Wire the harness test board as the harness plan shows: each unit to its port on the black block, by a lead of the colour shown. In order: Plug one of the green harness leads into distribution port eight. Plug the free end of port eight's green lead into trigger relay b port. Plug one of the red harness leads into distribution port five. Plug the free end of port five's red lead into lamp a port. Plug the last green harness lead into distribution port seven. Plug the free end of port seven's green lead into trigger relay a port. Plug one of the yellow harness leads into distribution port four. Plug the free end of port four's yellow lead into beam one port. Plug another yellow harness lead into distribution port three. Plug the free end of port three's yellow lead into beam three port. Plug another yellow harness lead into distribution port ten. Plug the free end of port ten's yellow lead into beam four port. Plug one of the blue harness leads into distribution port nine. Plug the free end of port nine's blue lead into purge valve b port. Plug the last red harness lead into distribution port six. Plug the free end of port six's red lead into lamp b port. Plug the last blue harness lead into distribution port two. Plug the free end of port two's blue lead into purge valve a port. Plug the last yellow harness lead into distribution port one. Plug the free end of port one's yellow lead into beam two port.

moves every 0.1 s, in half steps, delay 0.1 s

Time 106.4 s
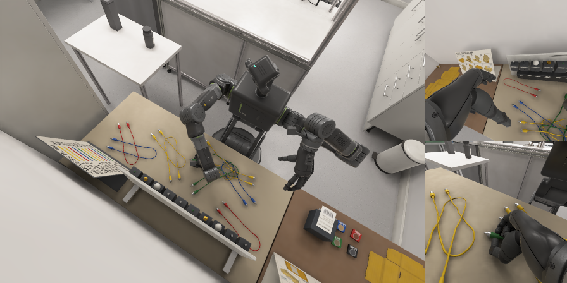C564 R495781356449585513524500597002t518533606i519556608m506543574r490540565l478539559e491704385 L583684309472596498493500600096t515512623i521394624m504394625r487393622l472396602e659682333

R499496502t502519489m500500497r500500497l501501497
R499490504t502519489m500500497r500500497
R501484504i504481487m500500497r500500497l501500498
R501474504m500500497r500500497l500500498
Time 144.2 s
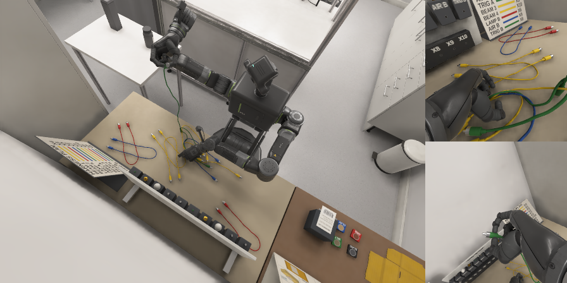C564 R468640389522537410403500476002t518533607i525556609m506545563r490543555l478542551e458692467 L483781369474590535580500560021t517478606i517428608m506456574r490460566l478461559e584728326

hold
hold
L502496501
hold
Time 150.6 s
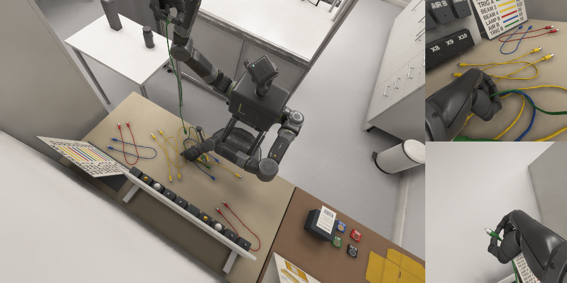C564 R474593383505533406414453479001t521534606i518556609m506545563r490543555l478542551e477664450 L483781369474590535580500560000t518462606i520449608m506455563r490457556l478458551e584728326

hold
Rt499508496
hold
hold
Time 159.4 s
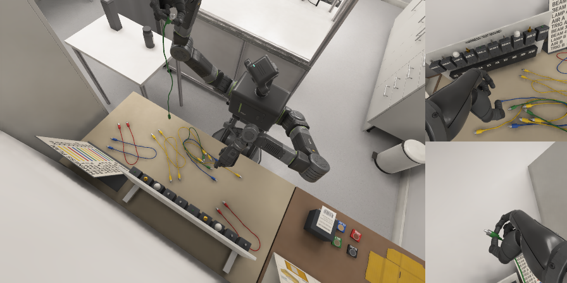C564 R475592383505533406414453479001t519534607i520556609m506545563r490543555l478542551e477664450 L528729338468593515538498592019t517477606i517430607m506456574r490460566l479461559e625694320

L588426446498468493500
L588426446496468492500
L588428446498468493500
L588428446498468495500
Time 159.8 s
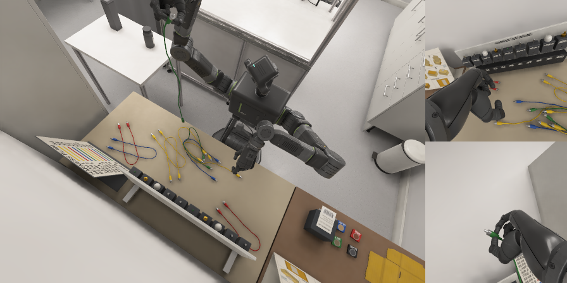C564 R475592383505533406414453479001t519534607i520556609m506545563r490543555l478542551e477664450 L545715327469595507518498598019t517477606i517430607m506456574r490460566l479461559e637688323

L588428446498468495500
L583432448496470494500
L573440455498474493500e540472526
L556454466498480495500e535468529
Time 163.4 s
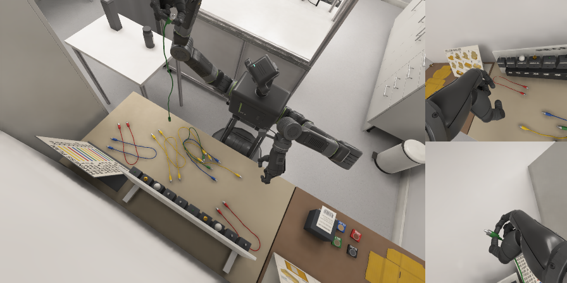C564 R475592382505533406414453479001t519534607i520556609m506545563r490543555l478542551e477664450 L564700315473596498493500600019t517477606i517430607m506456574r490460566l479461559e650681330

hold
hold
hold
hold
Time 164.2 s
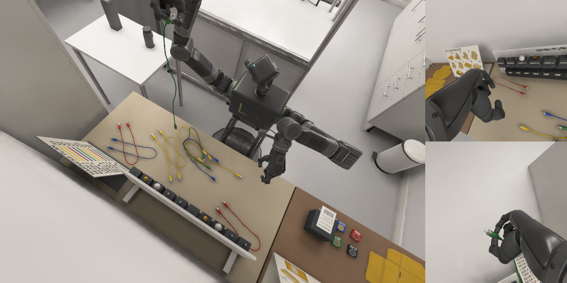C564 R475592382505533406414453479001t519534607i520556609m506545563r490543555l478542551e477664450 L564700315473596498493500600019t517477606i517430607m506456574r490460566l479461559e650681330

hold
hold
hold
hold
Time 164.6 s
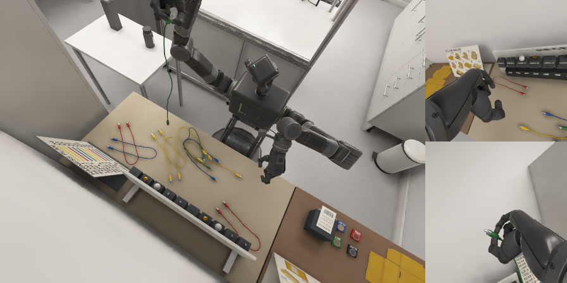C564 R475592382505533406414453479002t520534607i520556609m506545563r490543555l478542551e477664450 L564700315473596498493500600019t517477606i517430607m506456574r490460566l479461559e650681330

hold
hold
hold
hold
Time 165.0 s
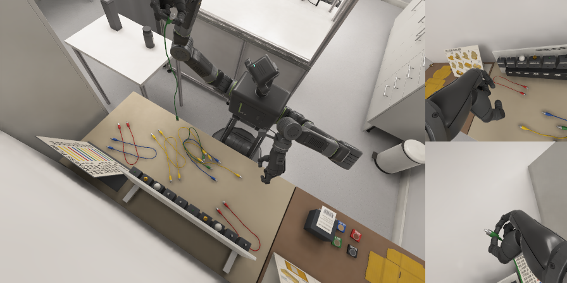C564 R475592382505533406414453479001t520534606i520556609m506545563r490543555l478542551e477664450 L564700315473596498493500600019t517477606i517430607m506456574r490460566l479461559e650681330

hold
hold
hold
hold
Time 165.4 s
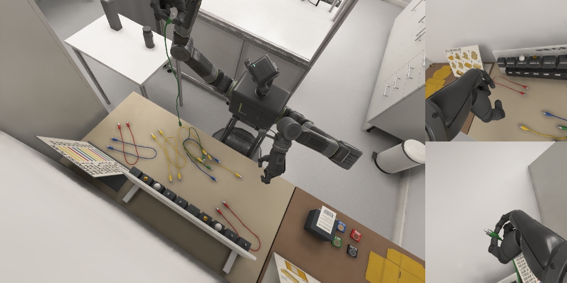C564 R475592382505533406414453479001t520534606i520556609m506545563r490543555l478542551e477664450 L564700315473596498493500600019t517477606i517430607m506456574r490460566l479461559e650681330

hold
hold
hold
hold
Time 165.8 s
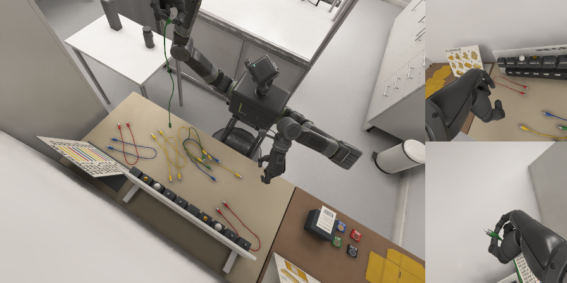C564 R475592382505533406414453479001t520534606i520556609m506545563r490543555l478542551e477664450 L564700315473596498493500600019t517477606i517430607m506456574r490460566l479461559e650681330

hold
hold
hold
Rt500511495
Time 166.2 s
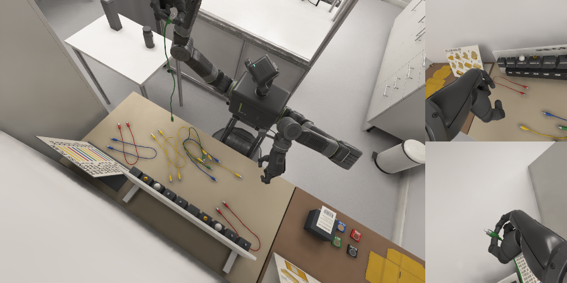C564 R475592382505533406414453479001t520534606i520556609m506545563r490543555l478542551e477664450 L564700315473596498493500600019t517477606i517430607m506456574r490460566l479461559e650681330

hold
hold
hold
hold
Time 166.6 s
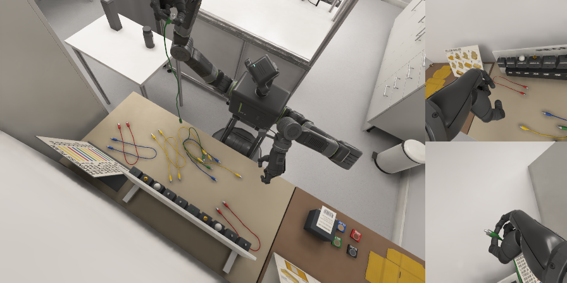C564 R475592382505533406414453479001t519534606i520556609m506545563r490543555l478542551e477664450 L564700315473596498493500600019t517477606i517430607m506456574r490460566l479461559e650681330

hold
hold
hold
hold
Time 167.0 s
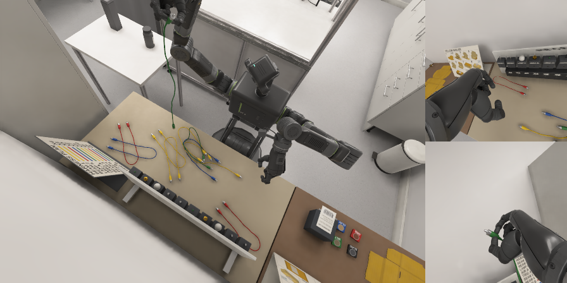C564 R475592382505533406414453479001t519534606i520556609m506545563r490543555l478542551e477664450 L564700315473596498493500600019t517477606i517430607m506456574r490460566l479461559e650681330

hold
hold
hold
hold
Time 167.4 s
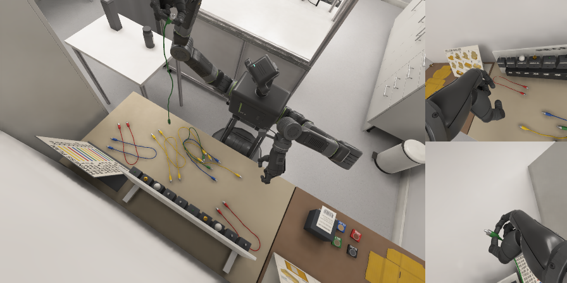C564 R475592382505533406414453479001t519534606i520556609m506545563r490543555l478542551e477664450 L564700315473596498493500600019t517477606i517430607m506456574r490460566l479461559e650681330

hold
hold
hold
hold
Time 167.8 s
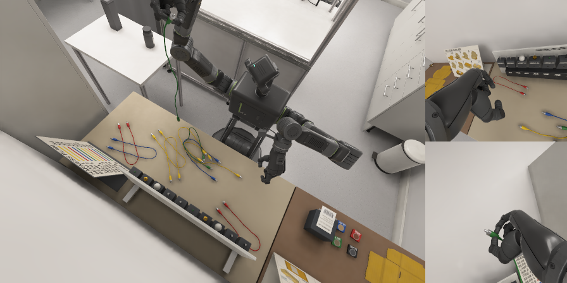C564 R475592382505533406414453479001t519534607i520556609m506545563r490543555l478542551e477664450 L564700315473596498493500600019t517477606i517430607m506456574r490460566l479461559e650681330

hold
hold
hold
hold
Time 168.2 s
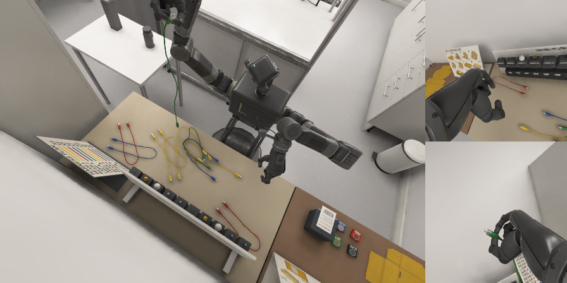C564 R475592382505533406414453479002t519534607i520556609m506545563r490543555l478542551e477664450 L564700315473596498493500600019t517477606i517430607m506456574r490460566l479461559e650681330

hold
hold
hold
hold
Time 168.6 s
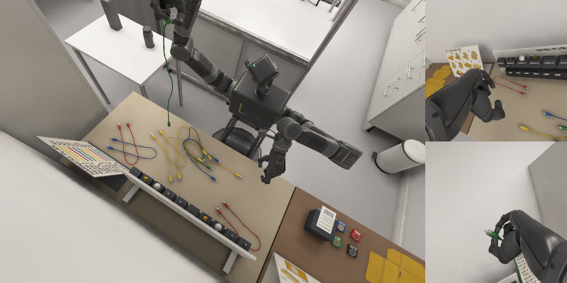C564 R475592382505533406414453479002t519534607i520556609m506545563r490543555l478542551e477664450 L564700315473596498493500600019t517477606i517430607m506456574r490460566l479461559e650681330

hold
hold
hold
hold
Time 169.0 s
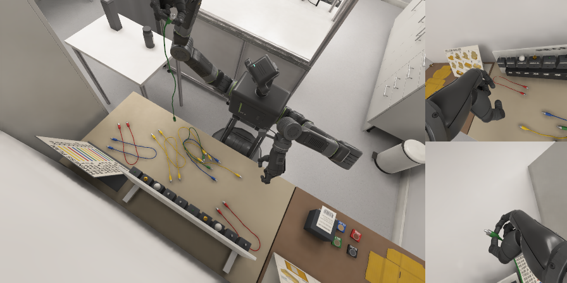C564 R475592382505533406414453479002t519534607i520556609m506545563r490543555l478542551e477664450 L564700315473596498493500600019t517477606i517430607m506456574r490460566l479461559e650681330

hold
hold
hold
hold
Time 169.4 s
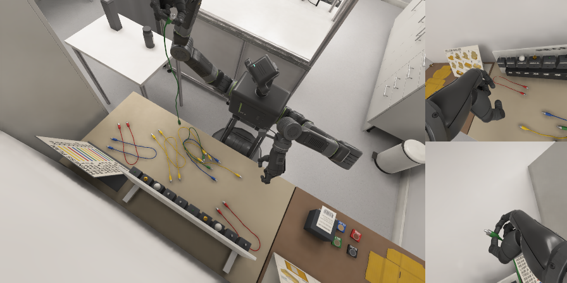C564 R475592382505533406414453479002t519534607i520556609m506545563r490543555l478542551e477664450 L564700315473596498493500600019t517477606i517430607m506456574r490460566l479461559e650681330

hold
hold
hold
hold
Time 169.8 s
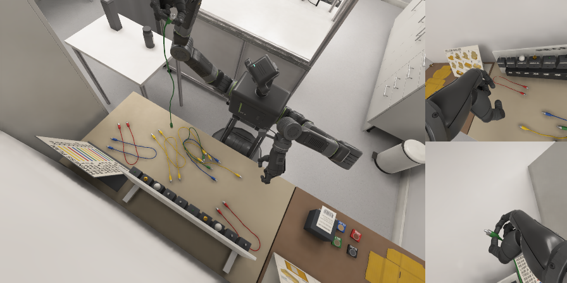C564 R475592382505533406414453479002t519534607i520556609m506545563r490543555l478542551e477664450 L564700315473596498493500600019t517477606i517430607m506456574r490460566l479461559e650681330

hold
hold
hold
hold
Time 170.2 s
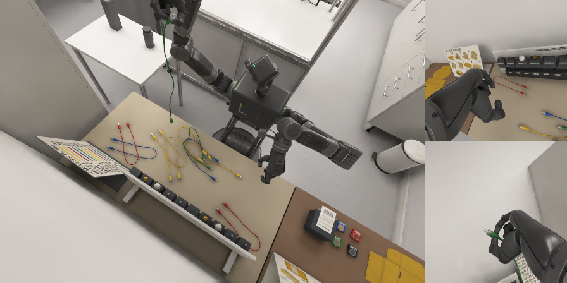C564 R475592382505533406414453479002t519534607i520556609m506545563r490543555l478542551e477664450 L564700315473596498493500600019t517477606i517430607m506456574r490460566l479461559e650681330

hold
hold
hold
hold
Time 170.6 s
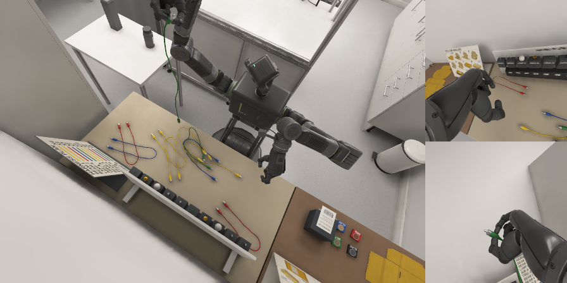C564 R475592382505533406414453479002t519534607i520556609m506545563r490543555l478542551e477664450 L564700315473596498493500600019t517477606i517430607m506456574r490460566l479461559e650681330

hold
hold
hold
hold
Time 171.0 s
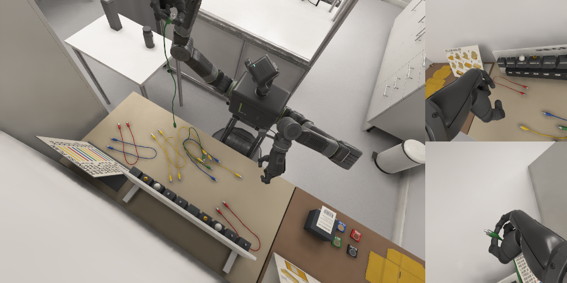C564 R475592382505533406414453479002t519534607i520556609m506545563r490543555l478542551e477664450 L564700315473596498493500600019t517477606i517430607m506456574r490460566l479461559e650681330

hold
hold
hold
hold
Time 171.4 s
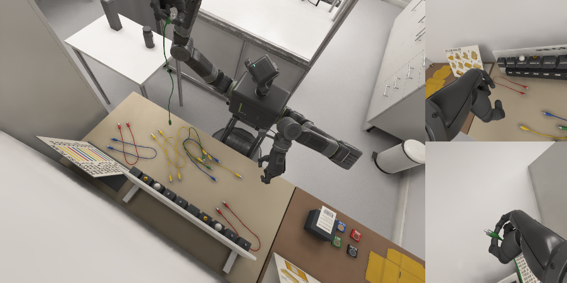C564 R475592382505533406414453479002t519534607i520556609m506545563r490543555l478542551e477664450 L564700315473596498493500600019t517477606i517430607m506456574r490460566l479461559e650681330

hold
hold
hold
hold
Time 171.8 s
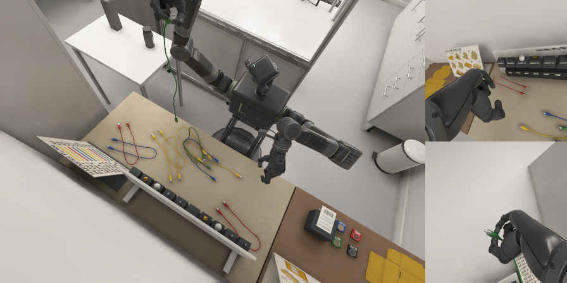C564 R475592382505533406414453479002t519534607i520556609m506545563r490543555l478542551e477664450 L564700315473596498493500600019t517477606i517430607m506456574r490460566l479461559e650681330

hold
hold
hold
hold
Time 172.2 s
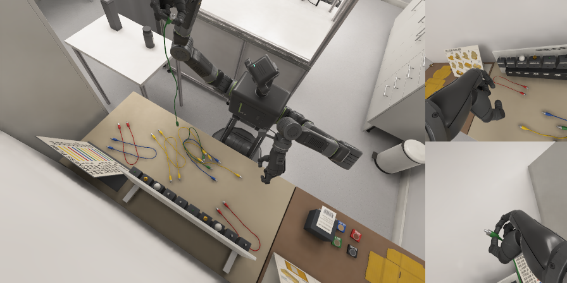C564 R475592382505533406414453479002t519534607i520556609m506545563r490543555l478542551e477664450 L564700315473596498493500600019t517477606i517430607m506456574r490460566l479461559e650681330

hold
hold
hold
hold
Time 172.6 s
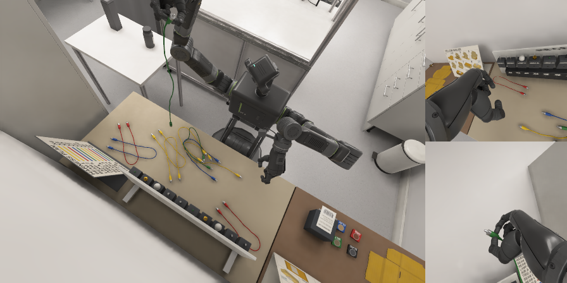C564 R475592382505533406414453479002t519534607i520556609m506545563r490543555l478542551e477664450 L564700315473596498493500600019t517477606i517430607m506456574r490460566l479461559e650681330

hold
hold
hold
hold
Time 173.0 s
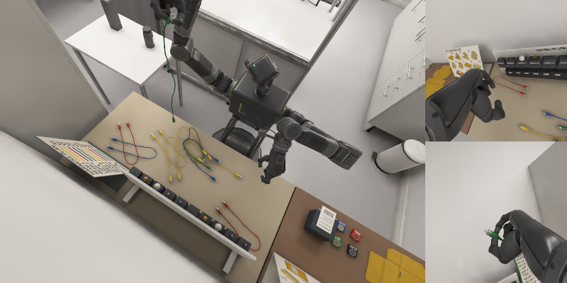C564 R475592382505533406414453479002t519534607i520556609m506545563r490543555l478542551e477664450 L564700315473596498493500600019t517477606i517430607m506456574r490460566l479461559e650681330

hold
hold
hold
hold
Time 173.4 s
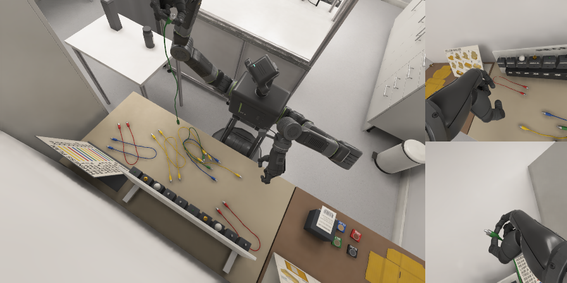C564 R475592382505533406414453479002t519534607i520556609m506545563r490543555l478542551e477664450 L564700315473596498493500600019t517477606i517430607m506456574r490460566l479461559e650681330

hold
hold
hold
hold
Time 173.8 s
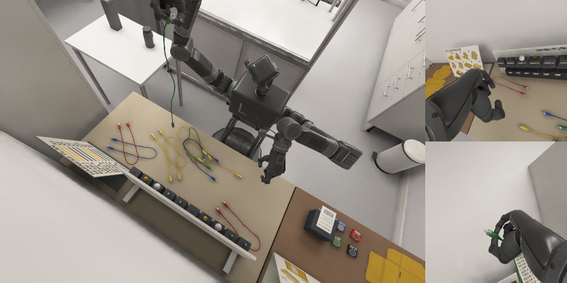C564 R475592382505533406414453479002t519534607i520556609m506545563r490543555l478542551e477664450 L564700315473596498493500600019t517477606i517430607m506456574r490460566l479461559e650681330

hold
hold
hold
hold
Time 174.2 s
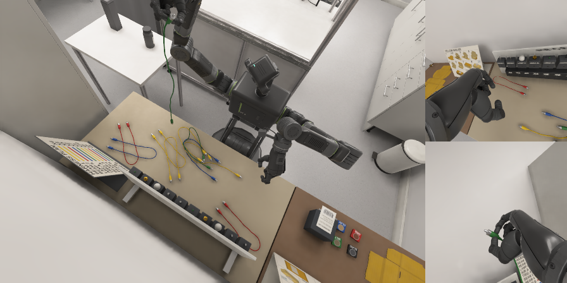C564 R475592382505533406414453479002t519534607i520556609m506545563r490543555l478542551e477664450 L564700315473596498493500600019t517477606i517430607m506456574r490460566l479461559e650681330

hold
hold
hold
hold
